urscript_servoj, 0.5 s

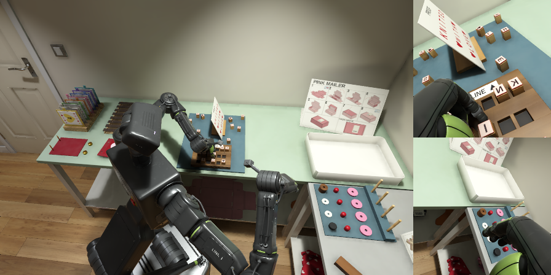R joints 33 84 8 125 87 -96 34, 360 -375 291, 0 0 -100, 100 0 0, 96, tips 15 -12 123, 21 106 124, 4 106 125, -13 107 122, -28 104 102. L joints 88 25 -106 122 47 -100 150, 436 83 52, 20 -18 -96, -69 -72 -1, 10, tips 15 -29 124, 16 -64 126, 6 -45 62, -10 -43 56, -22 -42 51. Torso joints 345. Base. Camera -138 -607 1107, 42 55 -72, 78 -62 -2
servoj([0.5677, 1.4702, 0.1451, 2.1781, 1.5271, -1.6832, 0.5945]) # right
rq_move(0) # right
set_thumb([0.015, -0.012, 0.123]) # right
set_index([0.021, 0.106, 0.124]) # right
set_middle([0.004, 0.106, 0.125]) # right
set_ring([-0.013, 0.107, 0.122]) # right
set_little([-0.028, 0.104, 0.102]) # right
servoj([1.5348, 0.4442, -1.8534, 2.1302, 0.8135, -1.7533, 2.6214]) # left
rq_move(227) # left
set_thumb([0.015, -0.029, 0.124]) # left
set_index([0.016, -0.064, 0.126]) # left
set_middle([0.006, -0.045, 0.062]) # left
set_ring([-0.010, -0.043, 0.056]) # left
set_little([-0.022, -0.042, 0.051]) # left
set_torso([0.345])
set_base([0.000, 0.000, 0.0000])

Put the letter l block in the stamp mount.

servoj([0.5336, 1.4326, 0.1878, 2.1871, 1.5021, -1.7115, 0.5918]) # right
servoj([1.5436, 0.4432, -1.8548, 2.1325, 0.8222, -1.7527, 2.6235]) # left
rq_move(213) # left
set_thumb([0.015, -0.025, 0.124]) # left
set_index([0.016, -0.069, 0.126]) # left
set_middle([0.006, -0.044, 0.069]) # left
set_ring([-0.010, -0.040, 0.064]) # left
set_little([-0.021, -0.039, 0.058]) # left
set_torso([0.350])
set_base([0.000, 0.000, -0.0004])
